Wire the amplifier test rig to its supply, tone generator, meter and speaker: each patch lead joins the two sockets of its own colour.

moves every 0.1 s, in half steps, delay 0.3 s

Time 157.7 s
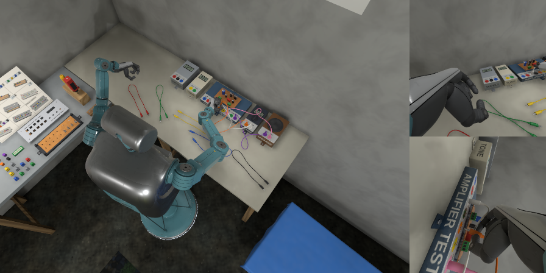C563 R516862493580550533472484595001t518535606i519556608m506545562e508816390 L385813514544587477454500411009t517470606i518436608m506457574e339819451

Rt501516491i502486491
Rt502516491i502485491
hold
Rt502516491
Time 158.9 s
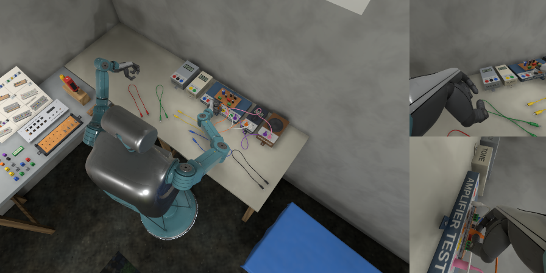C563 R515864491580550533472484595000t518535606i519555608m506545562e508817389 L385813514544587477454500411009t517470606i518436608m506457574e339819451

hold
hold
hold
R496506501t503523485i505479484m500500501
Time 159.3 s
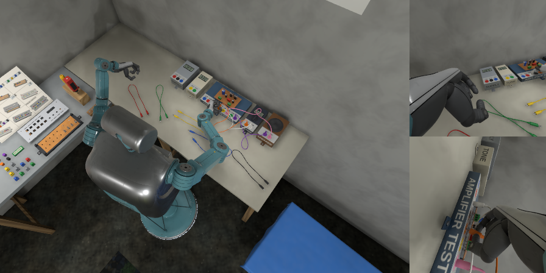C563 R515864491580550533472484595000t518535606i519555608m506545562e508817389 L385813514544587477454500411009t517470606i518436608m506457574e339819451

R494506502t504527480i506476480
R490506504t504528480i506475479
R490508504
R491514502t505528479m500500499
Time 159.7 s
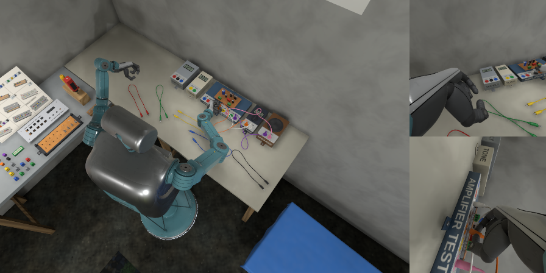C563 R515865491580550533472484595000t518535606i519555608m506545563e508817389 L385813514544587477454500411009t517470606i518436608m506457574e339819451

R493518501
R493522498
R493526495i507474478
R496532495
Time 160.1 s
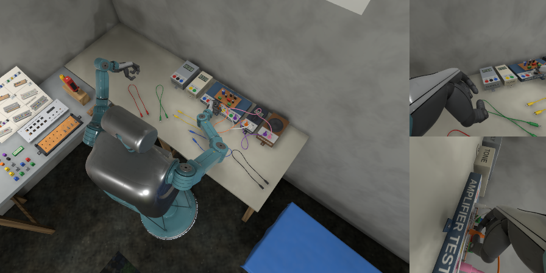C563 R514866491581549532472484595000t517536607i519555608m506545563e506818389 L385813514544587477454500411009t517470606i518436608m506457574e339819451

R497532497
R497530497
hold
hold
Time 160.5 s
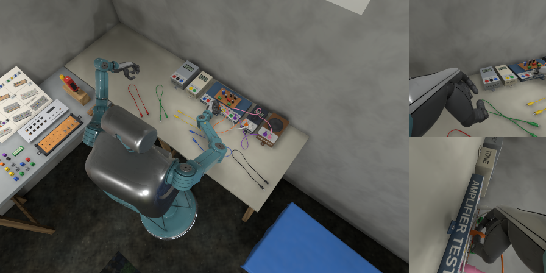C563 R514867491581549533472483594000t514537606i518556608m506545562e505819389 L385813513544587478454500411009t517470606i518436608m506457574e339819451

hold
hold
hold
R499526490
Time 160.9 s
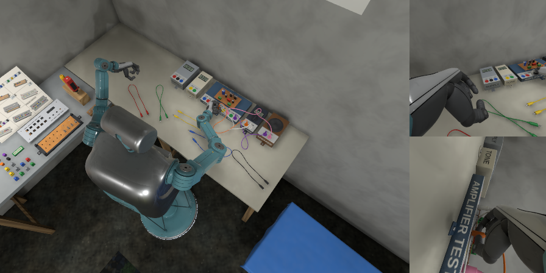C563 R514868492580549533472482594000t512537606i518556608m506545562e505819390 L385813513544587477454500411009t517470606i518436608m506457574e339819451

R498526486
R495528488
R492528491
R495528494
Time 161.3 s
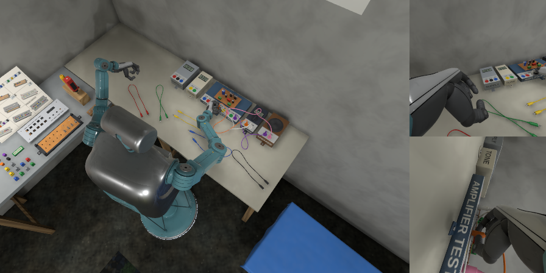C563 R514868491580549534471482594000t512538606i518556609m506545562e505819389 L385813514544587477454500411009t517470606i518436608m506457574e339819451

R496528495
R500528494
R502528493
R501528492
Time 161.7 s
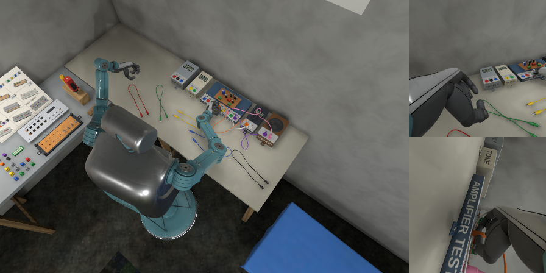C563 R514868491581549533472482594000t512538605i518556609m506545562e504819389 L385813513544587478454500411009t517470606i518436608m506457574e339819451

R498528491
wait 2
R498512491t510524483i506475480m500500501
R498494491t508513493i503486490m500499505
R499472496t506499499i500501497m500499506
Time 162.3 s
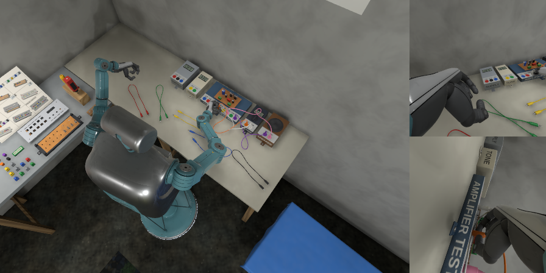C563 R514868491581549533472482594000t511538605i518556609m506545562e505819389 L385813513544587477454500411009t517470606i518436608m506457574e339819451

R499456498t505494501i499507499m500498508e521478503
R498460501t503493501m500499507
Rt501493501i499506500m500500502
Rt500498500i500502500m500500502
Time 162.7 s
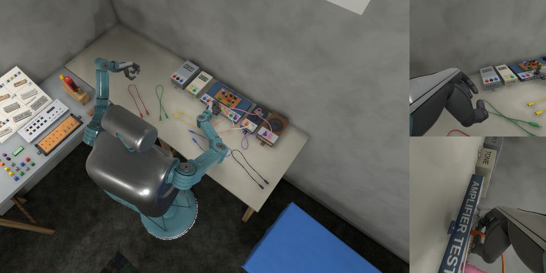C563 R513865491580550532472484595000t517536606i519558608m506544568e508817389 L385813514544587477454500411009t517470606i518436608m506457574e339819451

R501500502m500501502
Ri500499500
hold
R500500500t500505500i501495500
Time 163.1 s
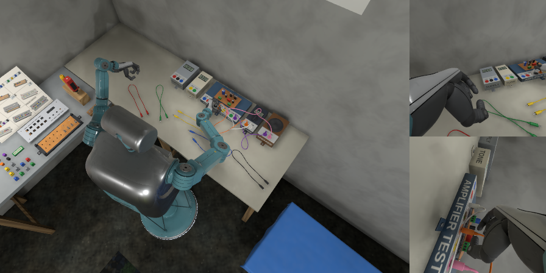C563 R513862491580550533472484595009t518530607i518564608m506543573e509816389 L385813514544587477454500411009t517470606i518436608m506457574e339819451

R500498497
Ri501495500
Ri500495500
Ri500495500
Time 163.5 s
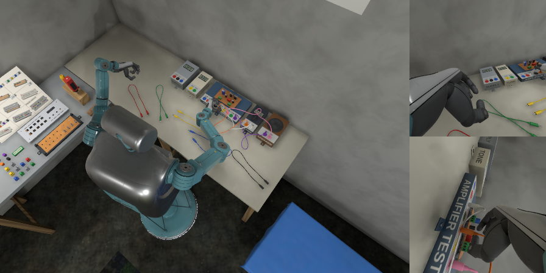C563 R513861491580550533472484595003t518534607i519560608m506544574e509816389 L385813514544587477454500411009t517470606i518436608m506457574e339819451

Rt499502500i500495500
Rt500502500i500500499
Rt500503500i500501500
Rt500503500
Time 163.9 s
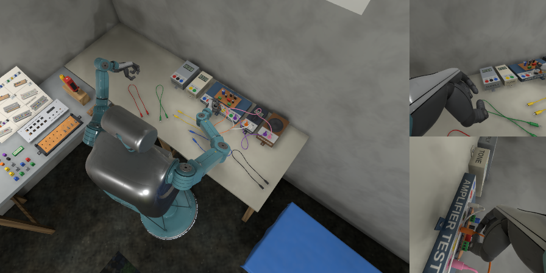C563 R513861491580550533472484595000t518536607i519556608m506544574e509816389 L385813514544587477454500411009t517470606i518436608m506457574e339819451

Rt500504500
Rt500504500
R501500502t500499500i500499500
R500500503t501504497i501494497m500500499
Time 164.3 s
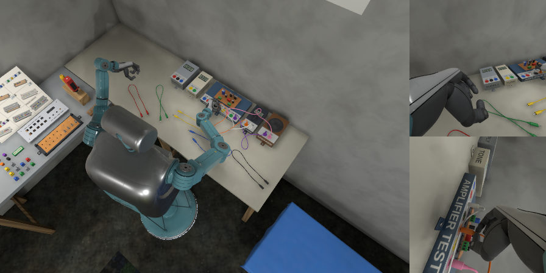C563 R513861491580550533472484595000t518539607i519556608m506544574e509816389 L385813514544587477454500411009t517470606i518436608m506457574e339819451

R501504504m500500498
R500510503m500500497
R500516500
R500522497i501494497
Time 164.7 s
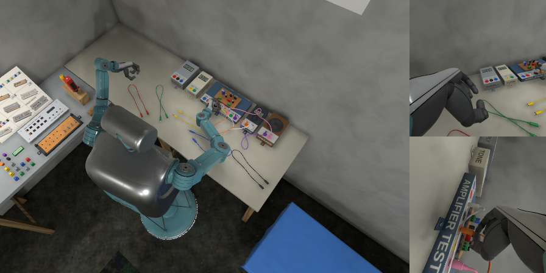C563 R513861491581550533472484595000t518539607i519556608m507544574e509816389 L385813514544587477454500411009t517470606i518436608m506457574e339819451

R500524497t501506498m500500499
R500530494t502506498i502492496
R503534495
R506536495
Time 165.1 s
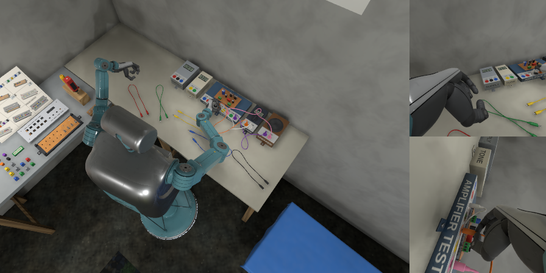C563 R513862491581549533471483594000t516540605i518557609m507544571e508817389 L385813513544587478454500411009t517470606i518436608m506457574e339819451

R506534495t505507497i501490494m500500499
hold
Rt508508497i502488493
hold
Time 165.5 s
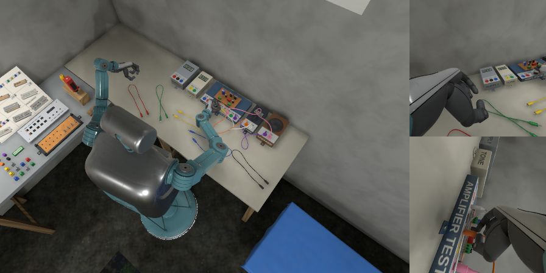C563 R512864491580549534471482594000t511540605i519558609m507544570e507818389 L384813513544587478454500411009t517470606i518436608m506457574e339819451

Rt508509497m500500499
R509524495t508509496i502487492
R509514495
R507506496t508510496i503486492m500500499
R507498496t508511495i503485491
R509492498t504507497i501492496
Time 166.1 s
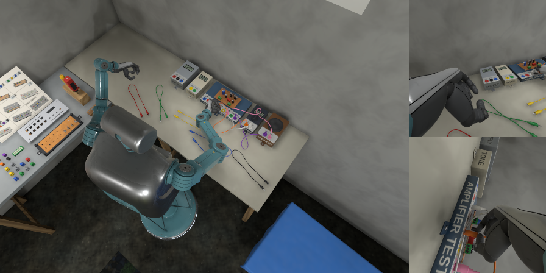C563 R512864491580549534471483594000t511541605i518558609m507544569e507818389 L385813513544587477454500411009t517470606i518436608m506457574e339819451

Rt504508496i501492496
R506502500i502491495
Rt504509495i502490495
Rt504510494i502490494
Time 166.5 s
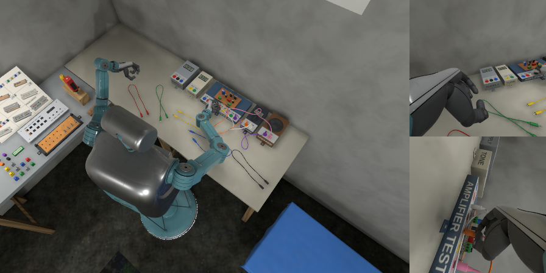C563 R513863490580550533471484594000t515543604i519553606m507544568e508817388 L385813514544587477454500411009t517470606i518436608m506457574e339819451

Ri502489494
Rt504511493i502489493m500500499
Rt504509494i501491494m499500500
Rt503501499i500499498m500500503
Rt502491502i498508501m500500506
Rt502487502i497512501
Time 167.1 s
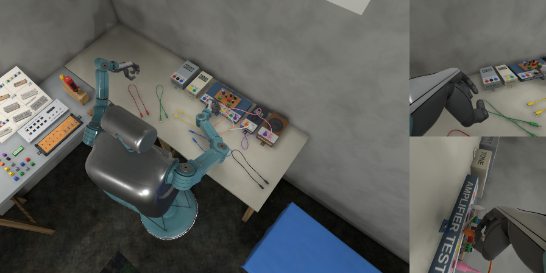C563 R513863490580550533471484594000t515543604i520552607m507544568e508817388 L385813514544587477454500411009t517470606i518436608m506457574e339819451

Ri498511502m500500503
Ri498508502
Ri499503501
Ri500500501
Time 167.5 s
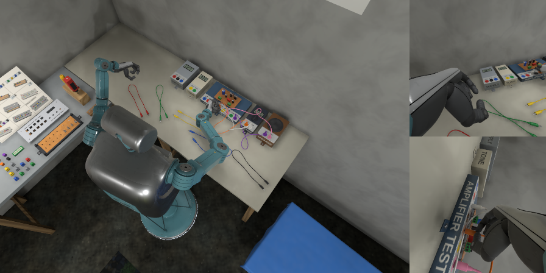C563 R513863490580550533472484595004t518534606i518561607m506544573e508817388 L385813514544587477454500411009t517470606i518436608m506457574e339819451

R500502500i500499500
R501506502
R503510503499500498500
R501510504
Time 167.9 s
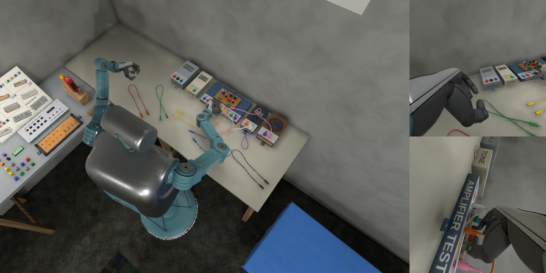C563 R513864490580550533472484595009t518530606i518565608m506544574e508817388 L385813514544587477454500411009t517470606i518436608m506457574e339819451

R501506504
R501504502
Ri500499500
hold
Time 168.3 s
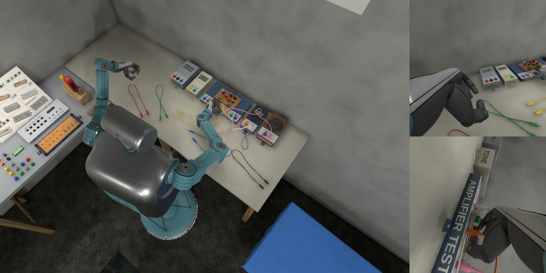C563 R514865491581549532472484595009t518530606i517565608m506544574e507818389 L385813514544587477454500411009t517470606i518436608m506457574e339819451

hold
Rt500505500i501495500
hold
Ri501495500
Ri501495500
Ri500497500
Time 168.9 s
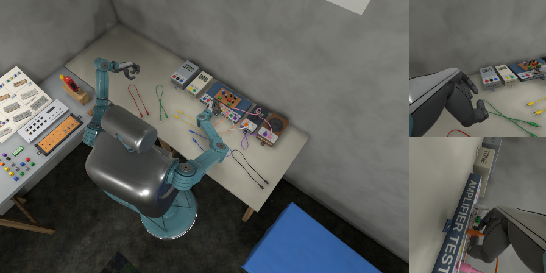C563 R514865491581549533471484595005t518532606i518562608m506544574e507818389 L385813514544587477454500411009t517470606i518436608m506457574e339819451

Rt500498500i500499499
Rt501509495i502489493m500500499
Rt502520488i504480486m500500497
Rt504526482i506475481
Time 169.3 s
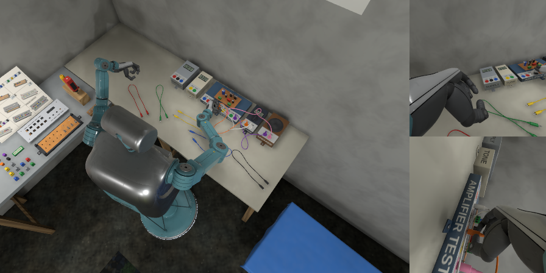C563 R514865491581550533471484595001t518535606i518558609m506544574e507818389 L385813514544587477454500411009t517470606i518436608m506457574e339819451

Rm500500497
Rt504526481i506475480m500500497
Ri507474479m500500497
Rt504527480m500500497
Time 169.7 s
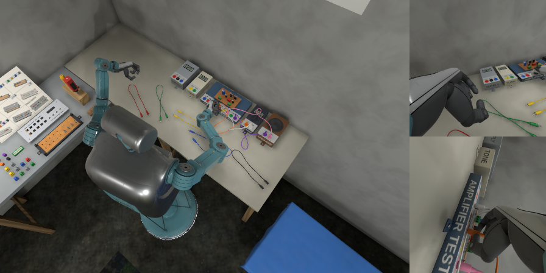C563 R514865491581549532472485595000t518536606i519557608m507544571e507818389 L385813514544587477454500411009t517470606i518436608m506457574e339819451

hold
Rt504527479i507473477m500500497
R501500502
R501494502m500500497
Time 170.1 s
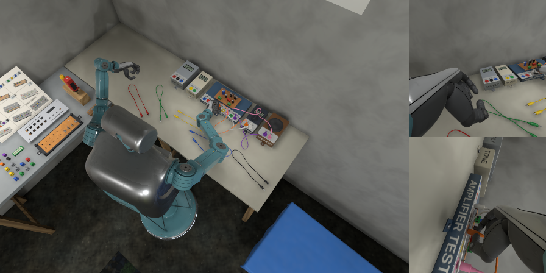C563 R514865491581549532472485595000t518536606i518557609m507544567e507818389 L385813514544587477454500411009t517470606i518436608m506457574e339819451

R501488502502500499500
R501480502
R504464507t504528479m500501499
R509442513
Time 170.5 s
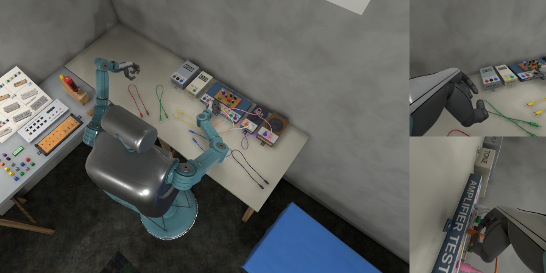C563 R514865491581550532471485595000t518536607i518557609m507544564e507818389 L385813514544587477454500411009t517470606i518436608m506457574e339819451

R507454518
R514484519t502525481i506475480m500501499
R514512519t502522485i505478484m500501498
R509528511t501518488i504481487m500501498e485500513
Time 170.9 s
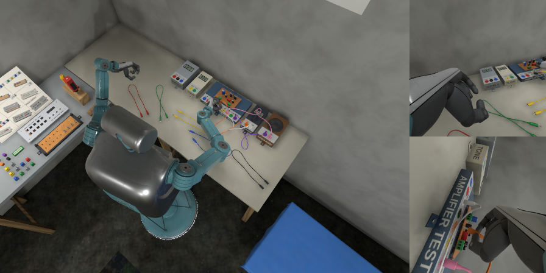C563 R515857493581548533471485595000t519536607i518556609m507545563e509815389 L385813513544587477454500411009t517470606i518436608m506457574e339819451

R503532503t500515491i503485490
R499524498m500500501
R493516492
R488506484
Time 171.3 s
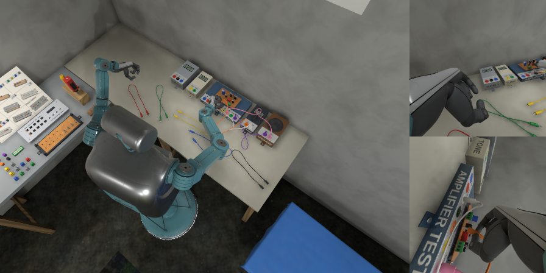C563 R518860496581549532472485595000t519536607i519556609m507546561e507814392 L385813514544587477454500411009t517470606i518436608m506457574e339819451

R485502476
R483502478
R479502473
R471506464
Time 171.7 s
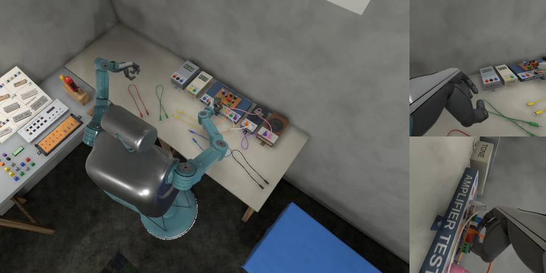C563 R516862493581549532471485595000t518536607i519556609m507546562e507815391 L385813514544587477454500411009t517470606i518436608m506457574e339819451

R465512454
R464524452t503518489i503482488m500499501
R465526454m500499500
R465524454t502515491i503485490e503516479
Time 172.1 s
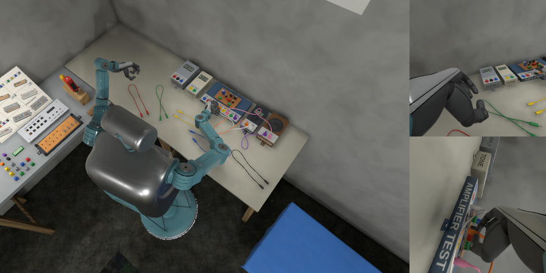C563 R509863486581549533471484595000t518536607i519556609m507546562e509819386 L385813514544587477454500411009t517470606i518436608m506457574e339819451

R473516463
R486508481
R500486503
R513456518
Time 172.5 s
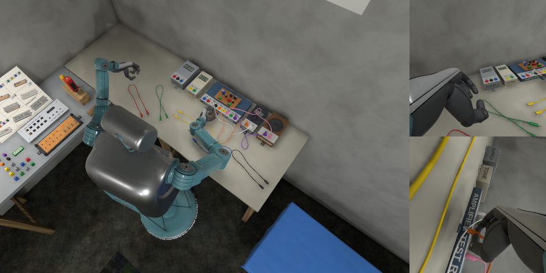C563 R503868476581549533471484595000t518536607i518556609m507545562e510823381 L385813514544587477454500411009t517470606i518436608m506457574e339819451

R526444533
R535454546
R542476554
R544500557
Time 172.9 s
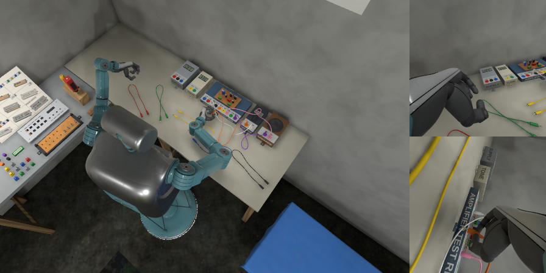C563 R504862478581549533471484595000t519536607i518556609m507545562e511821382 L385813514544587477454500411009t517470606i518436608m506457574e339819451

R533510543t502517490i504484490m500500501
R516506521t502520488i504482488
R504502505t502519488
Rt502515491i503485491m500500499
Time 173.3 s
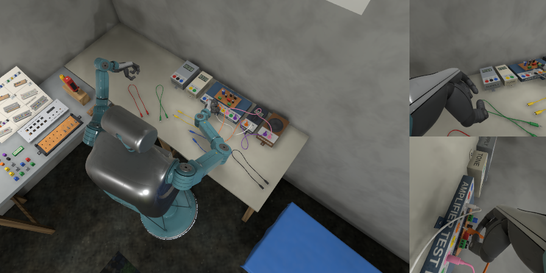C563 R513859489581549532472485595000t519536607i518556609m507545562e510817387 L385813514544587477454500411009t517470606i518436608m506457574e339819451

hold
hold
hold
R503504500
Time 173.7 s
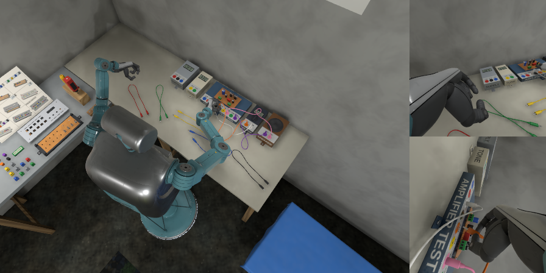C563 R514859491581549532471485595000t519536607i519556609m507545562e509816388 L385813514544587477454500411009t517470606i518436608m506457574e339819451

R506506500
R507508499
R507508499500500503500
hold
R503502500
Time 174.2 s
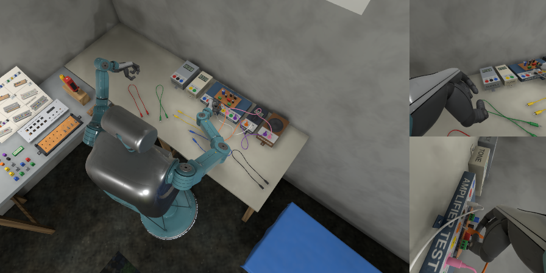C563 R514860491581549532471485595000t519536607i519556609m507545562e509817388 L385813514544587477454500411009t517470606i518436608m506457574e339819451

hold
hold
R501502502
R501506502e498496504
R500512500e497498505
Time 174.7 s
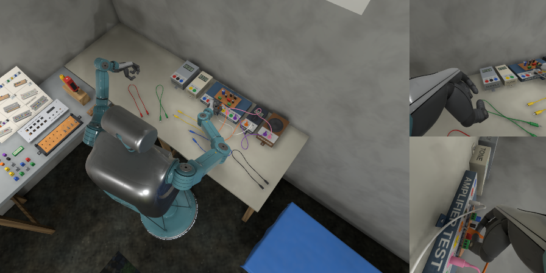C563 R515861491580550532472484595000t519536607i519556609m507545562e509817388 L385813514544587477454500411009t517470606i518436608m506457574e339819451

R500514500
hold
hold
Rt502518489i504483488m500500501
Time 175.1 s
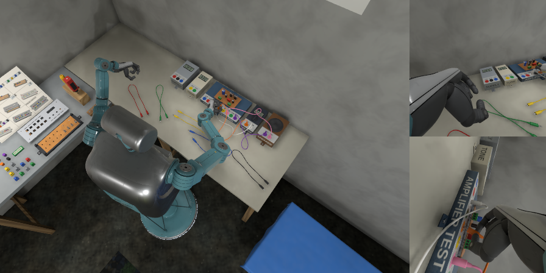C563 R515863491581550532472484595000t519536607i519556609m507545562e509816388 L385813514544587477454500411009t517470606i518436608m506457574e339819451

Rt502521487i504480486
Rt503524483i505477482
R496504501t503527481i506475480
R493506504t504529478i507473477
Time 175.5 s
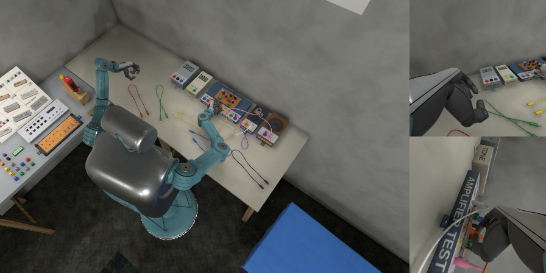C563 R516863491581550532472484595000t519536607i518556609m507545562e509817388 L385813514544587477454500411009t517470606i518436608m506457574e339819451

R490508504
R489508502
R490514501
R493518501
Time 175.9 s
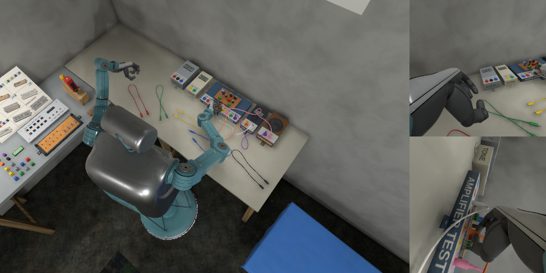C563 R515863491581549532472484595000t518536607i518556609m507545563e508817389 L385813513544587477454500411009t517470606i518436608m506457574e339819451

R496522498500500500500
R499524496
R499530496
R500532497
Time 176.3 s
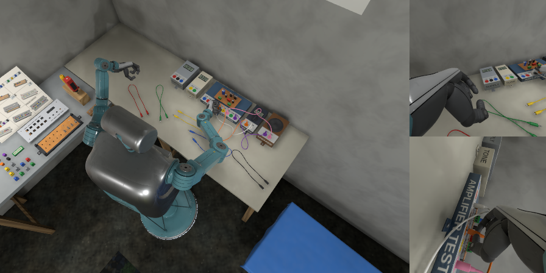C563 R514865491581549532472484595000t517536607i518556609m507545563e507818389 L385813513544587477454500411009t517470606i518436608m506457574e339819451

hold
R502524496
hold
hold
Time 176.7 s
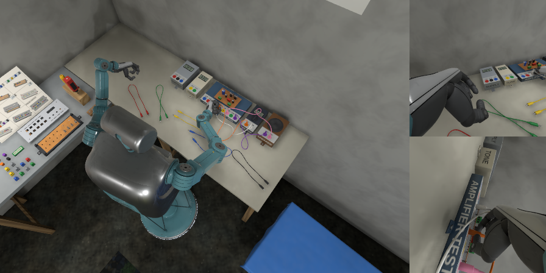C563 R514866491581549533472484594000t515537607i518556610m507545563e506819389 L385813513544587478454500411009t517470606i518436608m506457574e339819451

R502516496
R502508496
R502500496
R502494496
R502496496
R502500496t506528477i507471475
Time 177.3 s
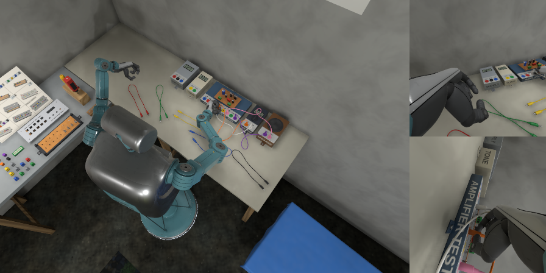C563 R514866491581550532472484595000t516537607i518556610m507545563e506818389 L385813514544587477454500411009t517470606i518436608m506457574e339819451

hold
hold
hold
Rt505526480i506474478m500500501
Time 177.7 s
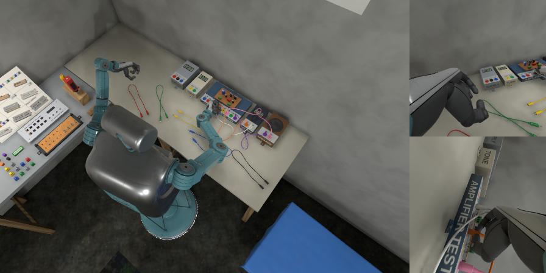C563 R514866491581549532472484595000t517537607i518556610m507545563e506818389 L385813514544587477454500411009t517470606i518436608m506457574e339819451

Rt503515490i503486489m500499505
Rt501500497i500501496m500499509
Rt501493500i499508498m500501507
R500500497t501491502i499507499m500500506
Rt500492501i499506500
Rt500498500
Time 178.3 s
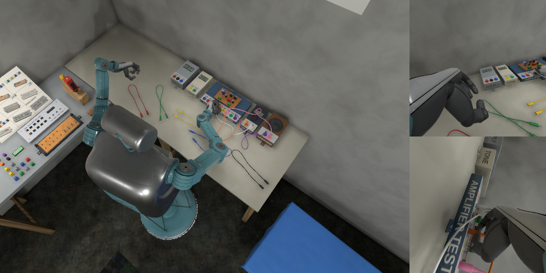C563 R514866491581549532472484595000t517537606i518559608m507544570e506818389 L385813514544587477454500411009t517470606i518436608m506457574e339819451

hold
R497496500
R494490500
R486486496
